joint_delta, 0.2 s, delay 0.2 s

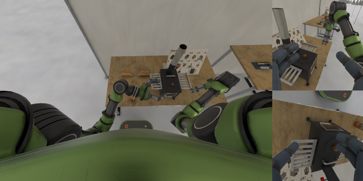R joints 46 8 118 0 -103 -149, 397 -482 303, 9 38 -92, -31 89 34, 76, tips 0 -47 145, 12 46 147, -12 46 147. L joints -31 -9 137 75 -87 47, 330 -149 476, 36 -91 -23, -93 -36 -1, 75, tips 0 47 145, 12 -46 147, -12 -46 147. Torso joints 637. Base. Head 0 66. Camera 95 -3 969, 41 0 -91, 0 -100 0

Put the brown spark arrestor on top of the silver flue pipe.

R500500500500500500501t500500500i500500500m500501500 L521482488503485464506t500503500i500497500m500497500 B500500500
